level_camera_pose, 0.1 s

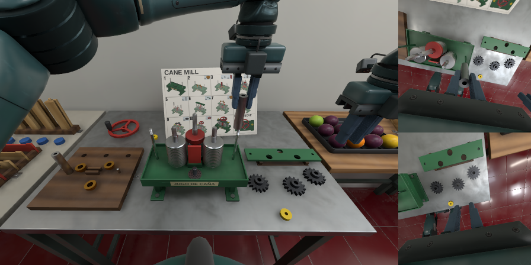R 337 222 267, 0 100 0, 100 0 -1, 21. L 101 167 331, 0 100 0, 100 0 -1, 22. Base. Head 0 38. Camera 433, 0 61 79, 100 0 0
R584555317500600500600500499021 L525542333500600500600500499022 B500500500 E500500

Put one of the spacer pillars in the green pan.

L526543333500600500600500499000
